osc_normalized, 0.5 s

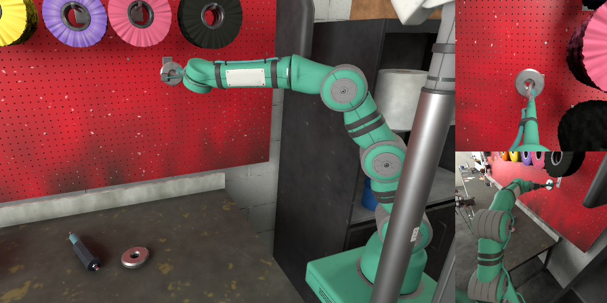R 733 445 571, 100 0 -7, 7 21 97, 40. Camera -399 651 703, 88 -31 -38, -33 -94 0

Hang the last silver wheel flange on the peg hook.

[0.009, -0.002, -0.004, 0.007, -0.001, 0.000, -1.00]
